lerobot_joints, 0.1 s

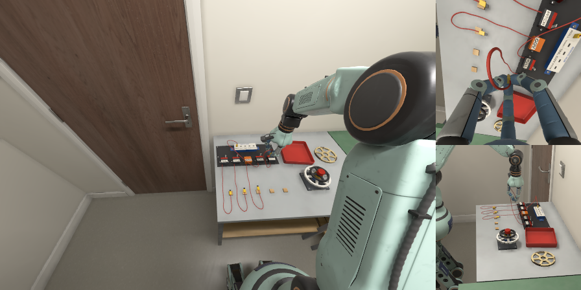R joints 11 21 101 6 53 -1, 468 -78 160, -1 6 -100, 97 -24 -2, 1, tips 0 -9 147, 9 5 147, -6 3 145. Torso joints 287. Base. Camera 51 205 688, 67 -4 -74, -6 -100 0
{"j1.pos": 11.2, "j2.pos": 20.9, "j3.pos": 101.0, "j4.pos": 6.1, "j5.pos": 52.6, "j6.pos": -1.2, "grip.pos": 1, "thumb_x.pos": 0.0, "thumb_y.pos": -8.8, "thumb_z.pos": 147.1, "index_x.pos": 8.9, "index_y.pos": 5.4, "index_z.pos": 146.9, "middle_x.pos": -5.7, "middle_y.pos": 3.2, "middle_z.pos": 145.4, "t1.pos": 287.4, "forward.pos": 0.0, "left.pos": 0.0, "turn_left.pos": 0.0}

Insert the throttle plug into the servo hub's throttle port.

{"j1.pos": 8.2, "j2.pos": 25.5, "j3.pos": 92.5, "j4.pos": 7.1, "j5.pos": 56.1, "j6.pos": 5.0, "grip.pos": 0, "thumb_x.pos": 0.0, "thumb_y.pos": 1.4, "thumb_z.pos": 141.5, "index_x.pos": -1.1, "index_y.pos": -4.9, "index_z.pos": 140.2, "middle_x.pos": 1.2, "middle_y.pos": -2.7, "middle_z.pos": 140.4, "t1.pos": 287.4, "forward.pos": -0.2, "left.pos": 0.1, "turn_left.pos": 0.0}
